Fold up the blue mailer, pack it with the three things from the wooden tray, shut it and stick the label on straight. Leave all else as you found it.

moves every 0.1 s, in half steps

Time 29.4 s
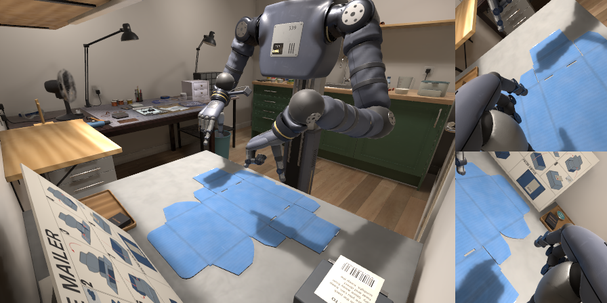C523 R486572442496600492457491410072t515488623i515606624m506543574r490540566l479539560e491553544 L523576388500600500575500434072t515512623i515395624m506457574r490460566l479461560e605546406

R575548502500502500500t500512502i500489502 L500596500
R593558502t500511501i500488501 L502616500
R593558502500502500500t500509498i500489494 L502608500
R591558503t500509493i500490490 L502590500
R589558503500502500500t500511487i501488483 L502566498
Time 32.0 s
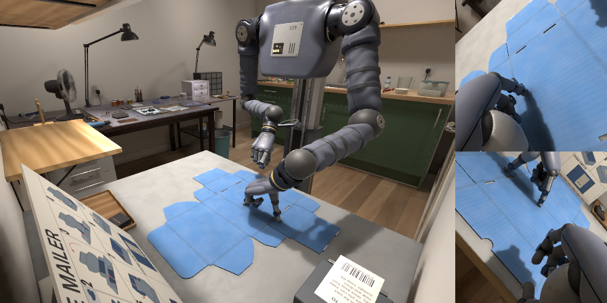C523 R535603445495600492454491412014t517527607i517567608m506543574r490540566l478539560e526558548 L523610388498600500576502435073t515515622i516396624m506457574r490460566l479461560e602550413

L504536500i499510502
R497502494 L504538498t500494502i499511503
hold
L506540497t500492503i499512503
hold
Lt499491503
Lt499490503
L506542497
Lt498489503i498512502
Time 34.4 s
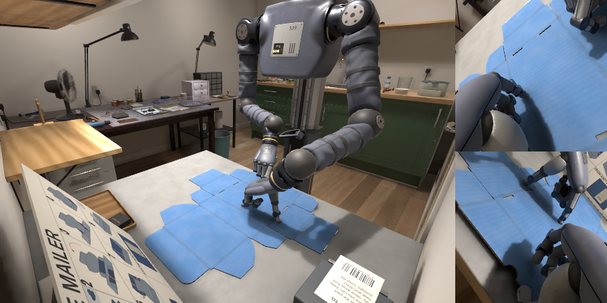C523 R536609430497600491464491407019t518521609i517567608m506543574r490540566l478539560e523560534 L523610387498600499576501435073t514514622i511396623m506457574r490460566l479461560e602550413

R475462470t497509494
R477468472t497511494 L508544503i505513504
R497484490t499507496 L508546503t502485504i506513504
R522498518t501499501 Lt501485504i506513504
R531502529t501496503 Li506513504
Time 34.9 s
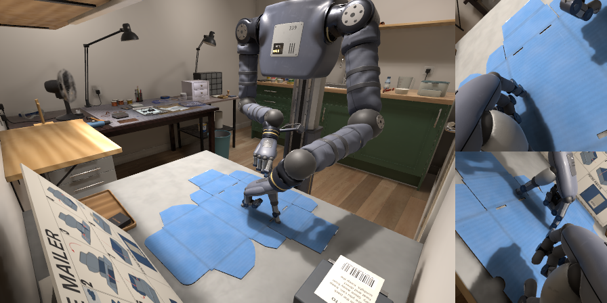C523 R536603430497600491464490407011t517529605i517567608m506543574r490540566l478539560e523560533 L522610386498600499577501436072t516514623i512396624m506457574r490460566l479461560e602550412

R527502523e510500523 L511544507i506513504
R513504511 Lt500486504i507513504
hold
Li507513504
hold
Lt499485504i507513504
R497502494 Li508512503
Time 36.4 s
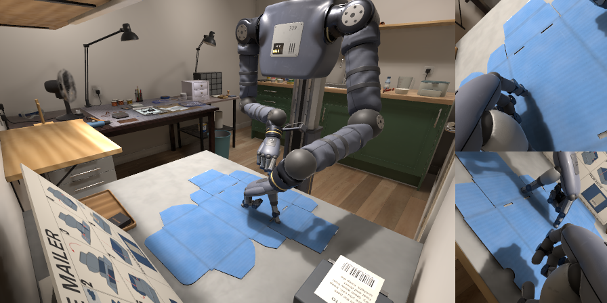C523 R539603432497600491464490407014t517527607i517567608m506543574r490540566l478539560e524560536 L522610386498600499578501437072t516513623i515395624m506457574r490460566l479461560e602550413

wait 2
Lt497483504
hold
R498504496
R477516514498504502500
R448536542496508502500 Lt497483504
R444546546494510503500
R457546531 Lt497483504
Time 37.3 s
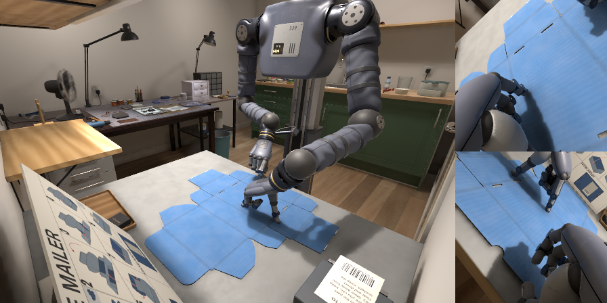C523 R531609439495599488459487410014t517527607i517567608m506543574r490540566l478539560e522559545 L522610386498600499578501437072t515513623i516395624m506457574r490460566l479461560e602550413

R475534509500504500500
R481516490500502500500 Lt497482504
R484504482
R484502482
R486490483 Li506514504
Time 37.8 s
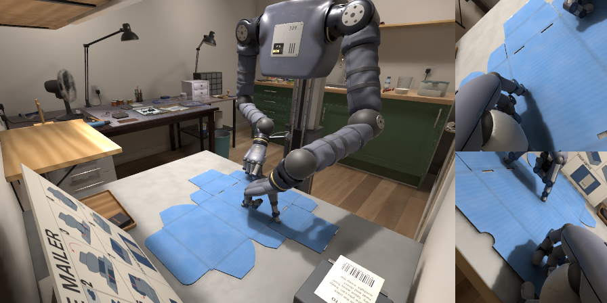C523 R527613439494599487458486410015t517526607i517567608m506543574r490540566l478539560e520559545 L522610386498600499578501437072t515513623i515395624m506457574r490460566l479461560e602550413

R486476483t500501499e487500489
R479456476e482500486
R470442467t499504498e479502476
R454442446t498505497e472502459
R436452428t497507496e464502439
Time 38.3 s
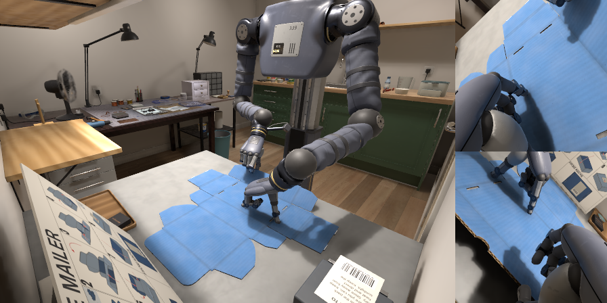C523 R522602435494599488458486410019t518522609i517567608m506543574r490540566l478539560e515559541 L523610386498600498578501437071t514512623i515395624m506457574r490460566l479461560e602550413

R427482417502500500500t498508496e460500428
R425524417508500499500t499508497e462496426 L509546507t500483504
R441542436506500497500
R459550458t500506498 Lt499483503
R477548476496500500500
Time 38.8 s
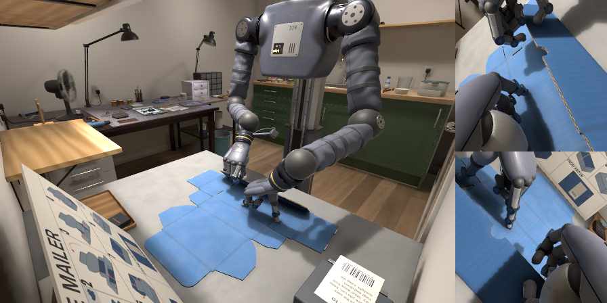C523 R508605419496599490458489410012t517528603i517567608m506543574r490540566l478539560e508558525 L522610386498600499578501437072t514513623i516395624m506457574r490460566l479461560e602550413

R484544486494500503500t500503500
R484542486t500502502 Lt500482504
Rt500500505 Lt502482504
R493508493t501499507 L509548505
R500476500506500497500t501498508 L509550505t503482504
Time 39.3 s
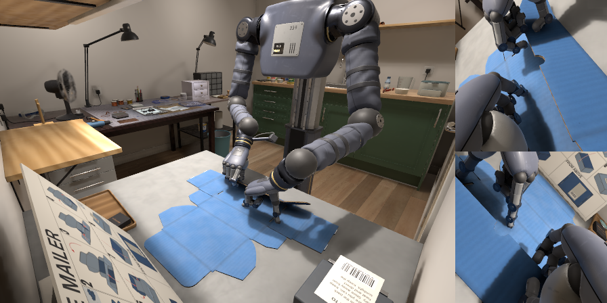C523 R508607419494599487458485410009t516531601i517567608m506543574r490540566l478539560e509558526 L523610387497600498578501437072t513513622i515396624m506457574r490460566l479461560e602550413

R513456513506500497500t501497507
R529446529t501497506e507502525 Lt502481504
R540446540500500500500t500498503e512502535 L513548509t501481505
R543446542498500502500 L513544509i504513503
R529464527
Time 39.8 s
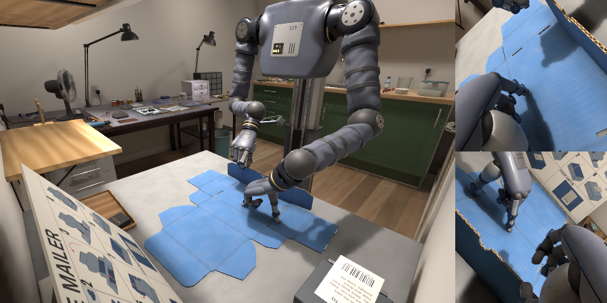C523 R516593428494599487458486410014t517526610i517567608m506543574r490540566l478539560e511559533 L522610386498600499577501436072t516513623i517396624m506457574r490460566l479461560e602550412

R511486509500500500500t500500498 Li504513503
Rt500501497 Lt500482504
Li503514504
R497502494 Lt500483504
hold
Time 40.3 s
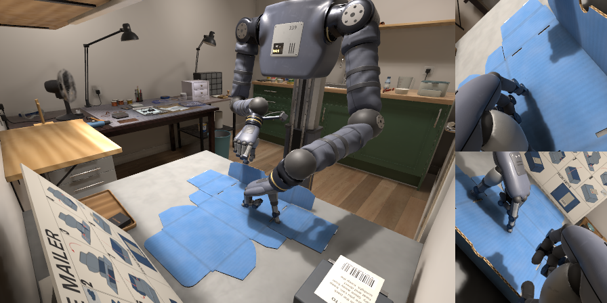C523 R517591429494599487458486410013t517527607i517567608m506543574r490540566l478539560e512559535 L522610386498600499577501436071t515512623i516395624m506457574r490460566l479461560e602550412

hold
R494502503496488498500
R491504513492474499500
R488504521490466497500 Li503513503
R488504519490464497500 Lt501483504
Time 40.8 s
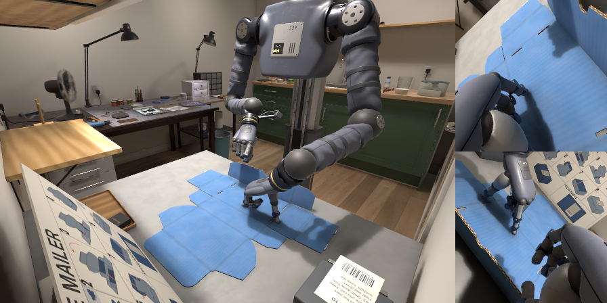C523 R516591432497598481473481406013t517527607i517567608m506543574r490540566l478539560e504557541 L522610386498600499577501436071t515512623i516395624m506457574r490460566l479461560e602550412

R486504518488464497500
R486504520488464497500
R488504519488464497500
R488504517490464497500
R488506517490464497500
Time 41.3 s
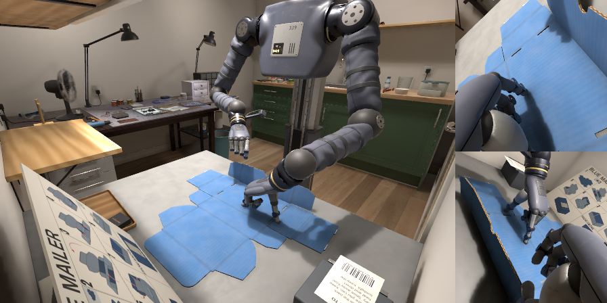C523 R514591438506595471505470405013t517527607i517567608m506543574r490540566l478539560e484548551 L523610386498600499577501436072t514513623i515395624m506457574r490460566l479461560e602550412

R488506517489464495500 Lt502483504
R488504517489464495500
R486504518490464497500
R488504517488464497500
R488506515488464497500
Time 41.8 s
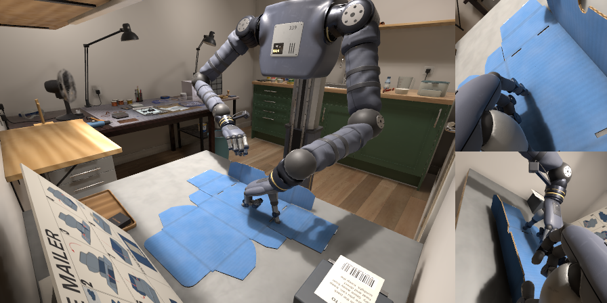C523 R512591444519591464535460415013t517527607i517567608m506543574r490540566l478539560e461530548 L522610386498600499577501436072t515513623i515395624m506457574r490460566l479461560e602550412

R486506516490466497500
R484506516492466497500
R483512514492466497500e455424418 Lt502483504
R483520510492468499500e477450430
R481536496496478498500
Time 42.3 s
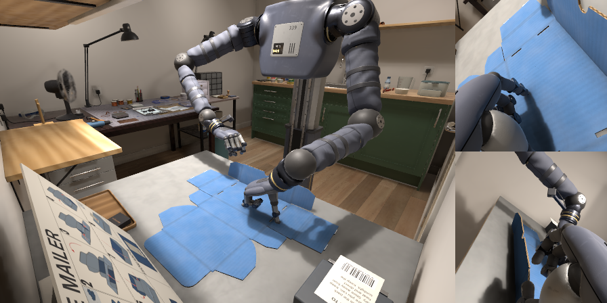C523 R509593449532587462557451434013t517527607i517567608m506543574r490540566l478539560e447510529 L522610386498600499577501436072t515513623i515395624m506457574r490460566l479461560e602550412

R473548477
R467534457
R462504442502498500500
R470494423502498504500t499499501
R489502415507500505500t499499502 Lt503483504
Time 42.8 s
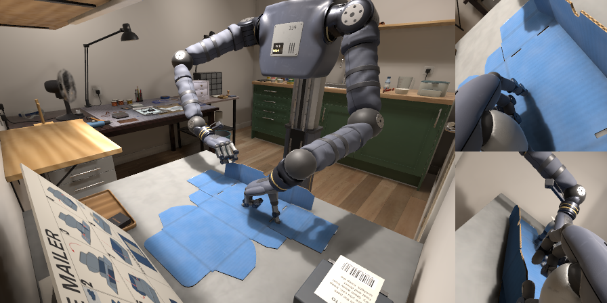C523 R501597439533587464560451437013t517527605i517567608m506543574r490540566l478539560e448508515 L522610387498600499577501436072t514513623i515396624m506457574r490460566l479461560e602550412

R515510416511500507500t500499502
R536520422513500511500t501498503 Lt503483504
R554528436513500513500t502498503
R559526452513502511500
R564524473509502507500 Lt503483504
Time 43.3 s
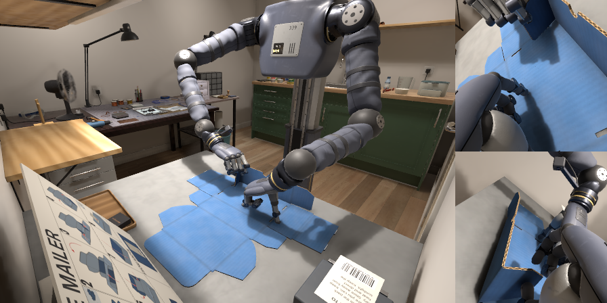C523 R510601422525593474564464432015t517526608i517567608m506543574r490540566l478539560e455509497 L522610386498600499577501436072t515513623i515395624m506457574r490460566l479461560e602550412

R562520494
R542514502
R512504499500500500500t501500499
R475492495498500498500t501501499 Lt503484504
R441482494495500494500
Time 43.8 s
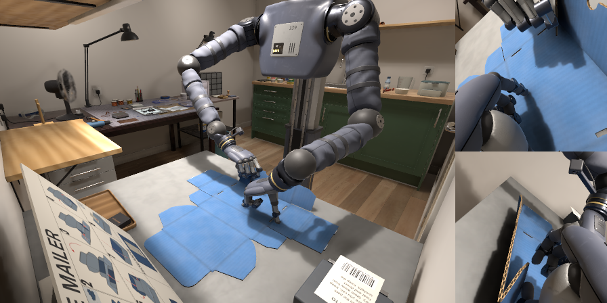C523 R518603422523594474564465432014t518526607i517567608m506543574r490540566l478539560e457513497 L522610386498600499577501436072t515513623i516395624m506457574r490460566l479461560e602550412

R434470503489500487500t500501499 Li503513504
R446462518482500482500e470482543 Lt503485504
R461448530484500486500e467476554
R471438535491500491500
R482456524
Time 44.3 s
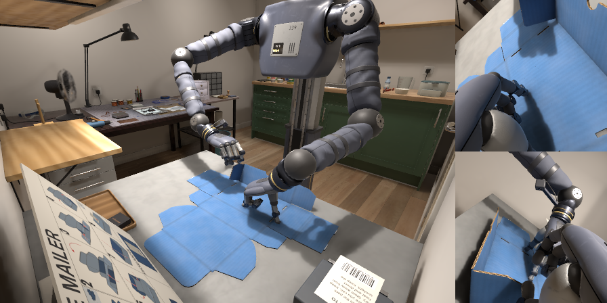C523 R505590428533587463559450437013t518527606i517567608m506543574r490540566l478539560e449505508 L522610386498600499577501436072t515513623i515396624m506457574r490460566l479461560e602550412

R493486507
L511544507
hold
Li503512503
hold
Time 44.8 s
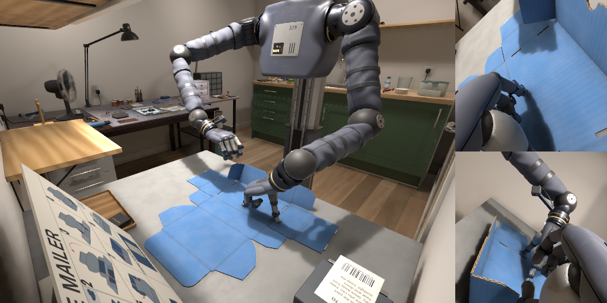C523 R505587429534587463559450437013t518527606i517567608m506543574r490540566l478539560e448503510 L522610386498600499577501436072t515513623i515396624m506457574r490460566l479461560e602550412

R483506490504498504500
R449514473513498511500
R417520460520498516500e508452439 Li503513503
R407520455522496520500e513460436 Lt503485504
R405522458522496522500e518472442
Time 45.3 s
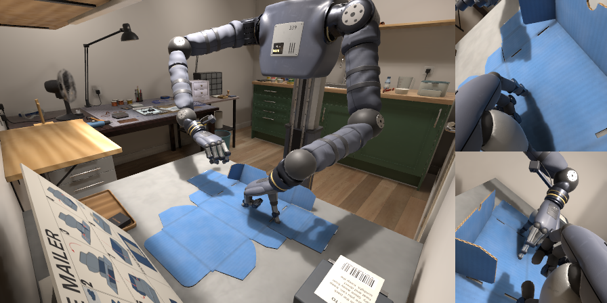C523 R490591424525593474565464433013t518527606i517567608m506543574r490540566l478539560e449495499 L522610386498600499576501436072t515513623i515396624m506457574r490460566l479461560e602550412

R405522458522496522500e523486447
R411526457522498520500e529502449
R425538460520498518500e535526452
R450554467513498513500e540554462
R477576474507500507500e546584481
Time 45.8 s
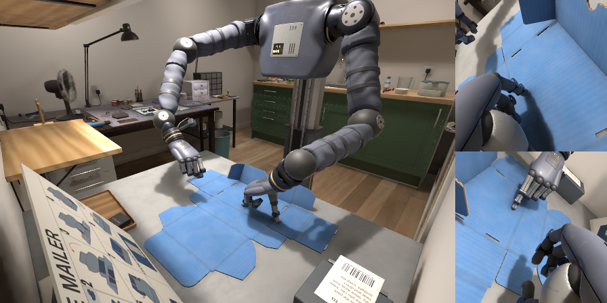C523 R469599415509599491572488431013t518527606i517567608m506543574r490540566l478539560e458500486 L522610386498600499576501436072t515513623i515396624m506457574r490460566l479461560e602550412

R498584482e553596488
R503570490502500502500e551580491
R503546488e541552492
R508524485e523528494
R514510480
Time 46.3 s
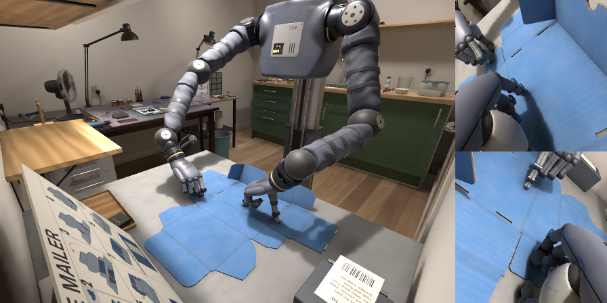C523 R471614412507599493572490431013t518527606i517567608m506543574r490540566l478539560e470518484 L522610386498600499576501436072t515513623i515396624m506457574r490460566l479461560e602550412

R514504480
R514500480
R514492482
R514484484t498503499e483486508
R514478484e479484510
